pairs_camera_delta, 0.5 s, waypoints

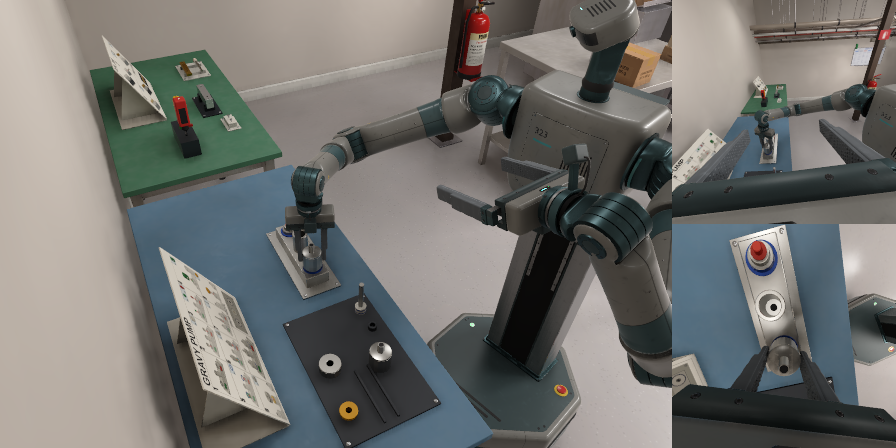R -68 89 1412, 1 76 65, 100 -6 5, 55. L 242 -78 852, -43 -32 85, 88 -38 30, 128. Base. Camera 1076, -1 -76 -65

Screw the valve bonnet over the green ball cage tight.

R: position x=+0 y=+1 z=+3 rotation rx=-0.2 ry=-9.0 rz=-7.4 grip=+11 | L: position x=+0 y=-1 z=+0 | base forward=+0 left=+0 turn_left=+0.0
